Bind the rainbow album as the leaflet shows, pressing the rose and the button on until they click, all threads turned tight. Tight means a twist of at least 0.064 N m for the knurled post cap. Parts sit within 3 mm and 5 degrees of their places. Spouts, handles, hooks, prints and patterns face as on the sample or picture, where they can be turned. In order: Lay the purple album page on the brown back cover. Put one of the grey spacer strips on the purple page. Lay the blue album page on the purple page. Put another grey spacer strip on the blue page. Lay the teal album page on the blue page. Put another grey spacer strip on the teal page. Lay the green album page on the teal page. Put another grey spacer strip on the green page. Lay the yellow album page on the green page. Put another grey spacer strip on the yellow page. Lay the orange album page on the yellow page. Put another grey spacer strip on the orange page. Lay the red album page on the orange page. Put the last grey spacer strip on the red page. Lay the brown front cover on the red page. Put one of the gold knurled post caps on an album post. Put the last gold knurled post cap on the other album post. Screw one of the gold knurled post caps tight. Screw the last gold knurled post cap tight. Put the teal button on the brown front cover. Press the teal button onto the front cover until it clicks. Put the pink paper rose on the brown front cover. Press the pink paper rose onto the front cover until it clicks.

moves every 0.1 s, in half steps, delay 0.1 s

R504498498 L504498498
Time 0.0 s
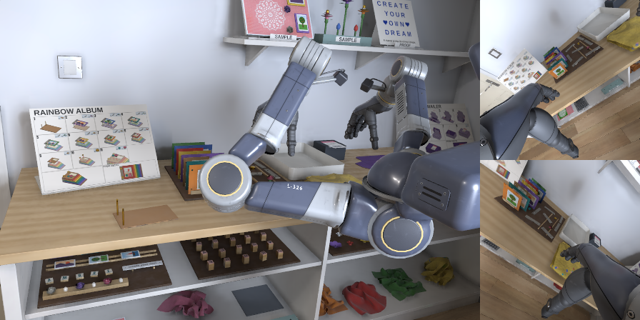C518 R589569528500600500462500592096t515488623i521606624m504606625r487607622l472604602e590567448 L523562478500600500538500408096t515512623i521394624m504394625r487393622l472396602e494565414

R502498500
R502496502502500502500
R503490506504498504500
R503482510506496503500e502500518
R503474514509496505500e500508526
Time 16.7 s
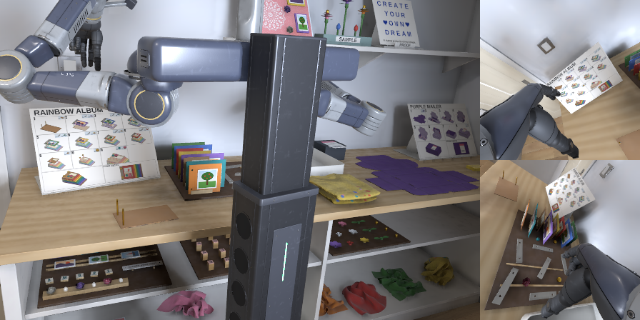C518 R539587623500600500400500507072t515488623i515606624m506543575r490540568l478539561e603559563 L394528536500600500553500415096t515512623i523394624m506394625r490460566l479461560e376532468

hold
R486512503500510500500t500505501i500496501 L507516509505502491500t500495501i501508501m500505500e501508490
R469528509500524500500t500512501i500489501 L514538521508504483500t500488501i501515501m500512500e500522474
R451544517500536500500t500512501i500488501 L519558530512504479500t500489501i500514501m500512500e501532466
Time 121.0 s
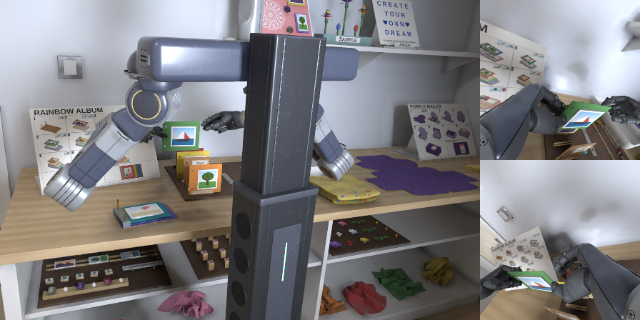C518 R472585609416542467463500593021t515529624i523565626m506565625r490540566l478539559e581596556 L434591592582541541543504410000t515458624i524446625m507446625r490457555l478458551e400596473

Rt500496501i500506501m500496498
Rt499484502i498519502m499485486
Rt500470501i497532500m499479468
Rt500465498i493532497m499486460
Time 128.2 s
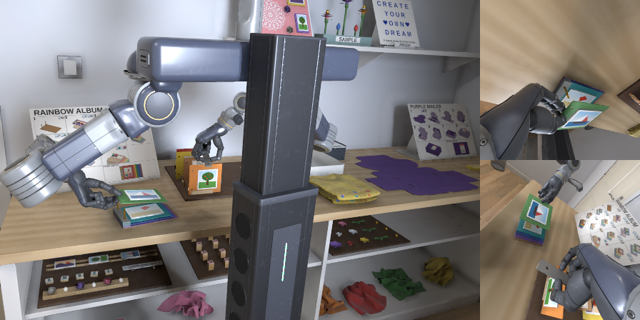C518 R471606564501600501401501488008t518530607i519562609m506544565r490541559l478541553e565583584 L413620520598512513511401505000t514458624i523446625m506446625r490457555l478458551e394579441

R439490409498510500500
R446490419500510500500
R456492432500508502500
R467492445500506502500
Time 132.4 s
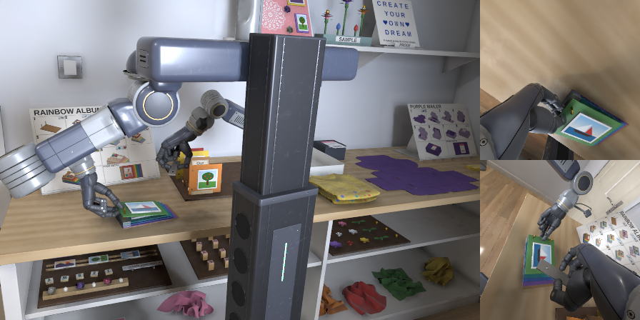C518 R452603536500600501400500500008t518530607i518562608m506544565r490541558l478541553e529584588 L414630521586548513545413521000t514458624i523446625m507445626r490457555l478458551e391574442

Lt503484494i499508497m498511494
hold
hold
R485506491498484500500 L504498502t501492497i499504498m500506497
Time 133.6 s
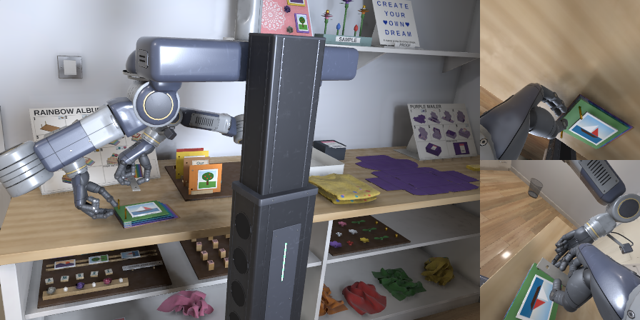C518 R421614521501600495412499452009t519529607i518562608m506545565r490542558l478541552e504579582 L406628518586548513545413521011t514465624i523440625m507440625r490459559l478460553e391572439

R468524481500494502500 L442470499r500500506l500501506
R483526490498496502500 L450472503
R494528497 L466480501r500501504l501500504
R500518498 L484488499
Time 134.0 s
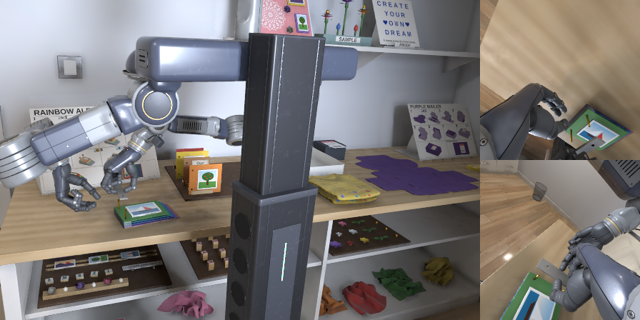C518 R415620519501600494414498449009t519530607i518562608m506545565r490542558l478541552e501581578 L395623518586548513545413521010t515465624i523441625m507440625r490460565l478461559e388568442

R504506498 Lr500500501
hold
hold
hold
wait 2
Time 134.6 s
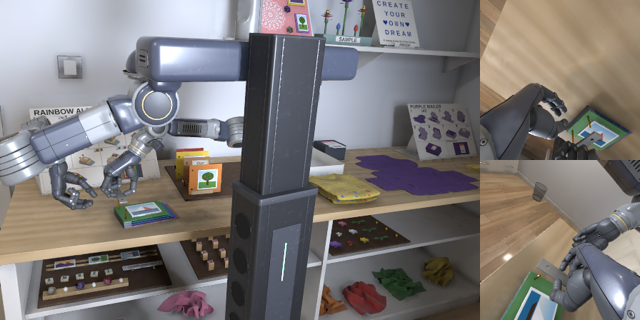C518 R415621519501600494414498449009t519530607i518562608m506545565r490542558l478541552e501581578 L394623518586549513545413521010t515466624i523441625m507440625r490460566l479461560e387568442

R504498502t498502498
hold
hold
R502498498
hold
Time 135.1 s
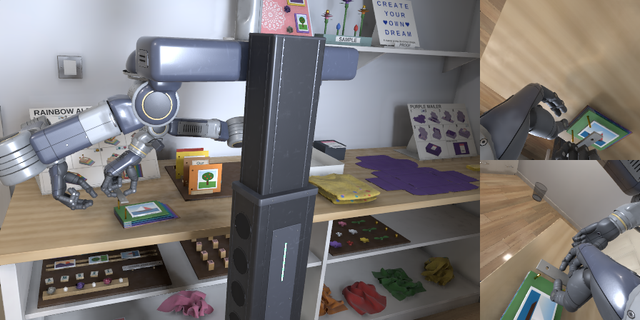C518 R415621519501600494414498449009t517530607i518562608m506545565r490542558l478541552e501581578 L394623518586549513545413521010t515466624i523441625m507440625r490460566l479461560e387568442

R504504500502500498500
R508516501501498494500
R508522501501498492500
R508522501501498492500
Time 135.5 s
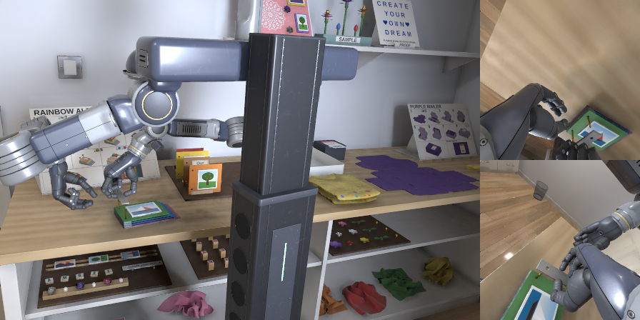C518 R416623519504600495415501448009t517530607i518562608m506545565r490542558l478541552e501581578 L394623518586549513545413521010t515466624i523441625m507440625r490460566l479461560e387568442

R506520501501500494500
R504518500
R504516500500500500500e500500500
R502516500
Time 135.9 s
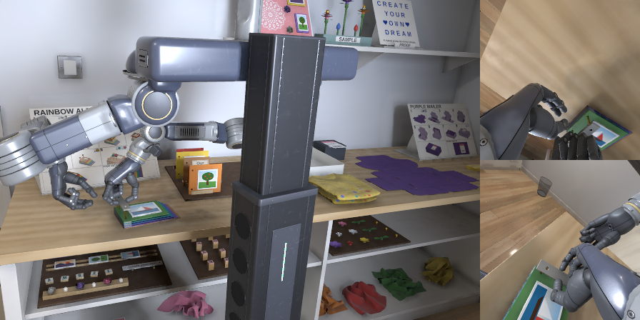C518 R417628519508600495415504448009t517530607i518562608m506545565r490542558l478541552e501582577 L394623518586549513545413521010t515466624i523441625m507440625r490460566l479461560e387568442

R502512500
hold
hold
hold
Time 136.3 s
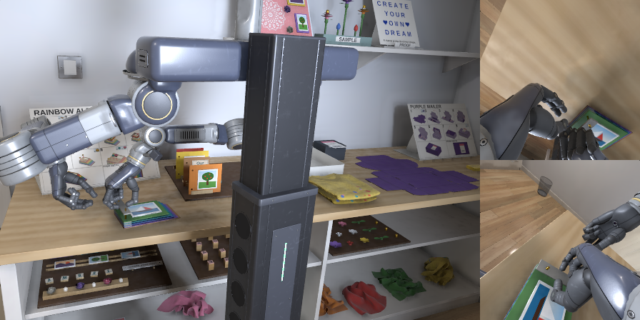C518 R417630519508600495415504448009t517530607i518562608m506545565r490542558l478541552e501582577 L394623518586549513546413521010t515466624i523441625m507440625r490460566l479461560e387568442

R502514500
R502526500500500498500
R504518500
R502504500
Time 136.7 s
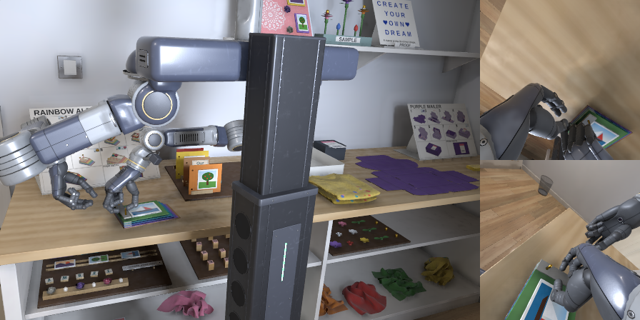C518 R417634519509599495415505448009t517530607i518562608m506545565r490542558l478541552e501584576 L394623518586549513545413521010t515466624i523441625m507440625r490460566l479461560e387568442

hold
hold
R502500500i501496499 L493498517506504503500t500504500i500496500m500496500
Rt500501500i500499500 L488496539514506505500e490500521
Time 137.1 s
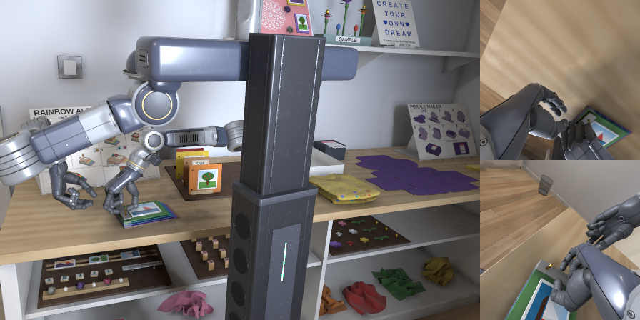C518 R417634519509599495415505448009t517530607i518562608m506545565r490542558l478541552e501584576 L394622519586549513547413519012t515466624i523440625m507440625r490460566l479461560e387568443

Rt500499500i500501500 L494496563529512507500e492508525
R502496500t500497500i500502500 L507492582541518510500
R504478498t500496501i500504500 L527490594551522513500
R504458498t500493501i499508500m500499504r500499503l500499502 L544490602560524515500
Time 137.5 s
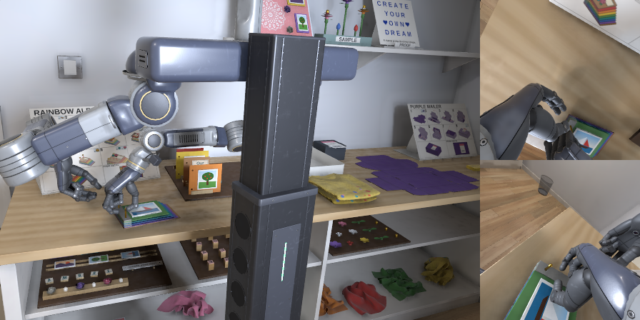C518 R417632519509600495415505448012t517527607i518564608m506545565r490542558l478541552e501583576 L395621537585551516553416487018t515469624i523437625m507436625r490460566l479461560e387573448

R508452501t500495499m500499505r500499504l500499504 L554490604562524514500e522552522
R516456503m500500506l500499503 L558492603560522515500e523552528
R535470507m500500505 L562494603557522513500e525554536
R558488515r500500502l500500502 L562494603555522513500e526552544
